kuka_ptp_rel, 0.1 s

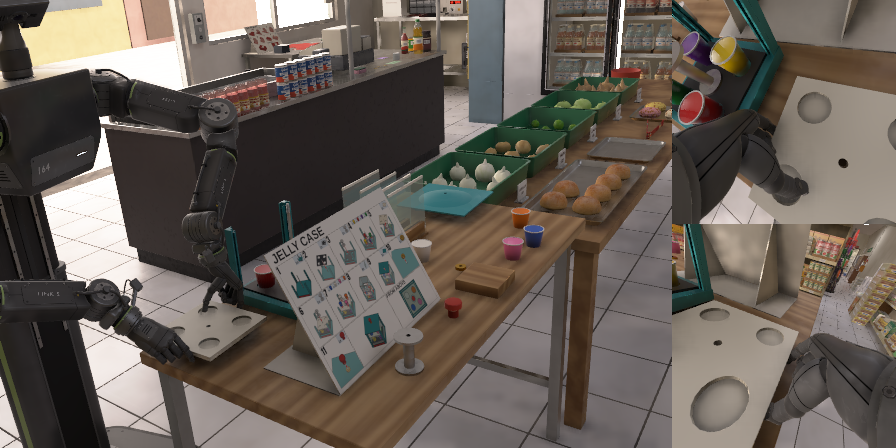R joints 26 46 -77 104 -10 -44 114, 430 -119 21, 12 44 -89, 97 -22 2, 42, tips 11 2 104, 11 77 105, 5 36 62, -8 34 55, -18 33 50. L joints 76 17 -124 90 61 -56 137, 445 37 41, -26 -40 -88, -63 -63 47, 44, tips 13 -2 104, 11 -80 105, 5 -37 62, -8 -34 55, -18 -33 50. Torso joints 849. Base. Camera 1222 -1083 763, -36 86 -37, 93 36 -8

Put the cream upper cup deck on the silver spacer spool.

R: PTP_REL {A1 0.15, A2 0.30, A3 0.06, A4 0.54, A5 0.37, A6 -0.24, A7 -0.23}
L: PTP_REL {A1 0.27, A2 0.10, A3 0.17, A4 0.30, A5 0.19, A6 -0.26, A7 -0.05}
L: GRIP(41.7)
